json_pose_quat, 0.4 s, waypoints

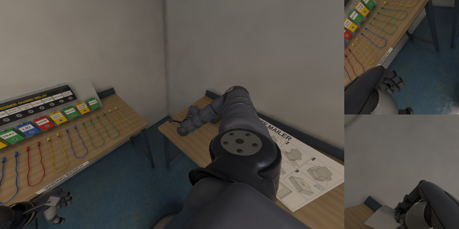R 390 -628 994, 15 -80 -59, 13 -57 81, 0, tips 15 39 124, 21 49 125, 4 51 125, -12 46 120, -28 49 109. L 450 151 977, -24 10 -97, -88 41 26, 42, tips 15 -18 124, 21 -75 125, 4 -75 125, -13 -76 121, -28 -78 109. Base. Head -49 43. Camera 105 -62 1531, 48 -55 -68, -75 -66 0
{"right": {"position": [0.390, -0.628, 0.994], "rotation": [0.453, 0.886, 0.092, 0.037], "gripper": 0.000, "thumb": [0.015, 0.039, 0.124], "index": [0.021, 0.049, 0.125], "middle": [0.004, 0.051, 0.125], "ring": [-0.012, 0.046, 0.120], "little": [-0.028, 0.049, 0.109]}, "left": {"position": [0.450, 0.151, 0.977], "rotation": [0.072, 0.533, -0.836, -0.109], "gripper": 0.042, "thumb": [0.015, -0.018, 0.124], "index": [0.021, -0.075, 0.125], "middle": [0.004, -0.075, 0.125], "ring": [-0.013, -0.076, 0.121], "little": [-0.028, -0.078, 0.109]}, "base": [0.000, 0.000, 0.000], "head": [-0.851, 0.749]}

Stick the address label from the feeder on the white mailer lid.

{"right": {"position": [0.432, -0.506, 1.005], "rotation": [0.402, 0.854, 0.296, 0.145], "thumb": [0.017, 0.052, 0.119], "index": [0.020, 0.045, 0.123], "middle": [0.004, 0.048, 0.124], "little": [-0.028, 0.050, 0.109]}, "left": {"position": [0.450, 0.150, 0.977], "thumb": [0.015, -0.019, 0.125], "index": [0.021, -0.076, 0.125], "little": [-0.028, -0.077, 0.109]}}
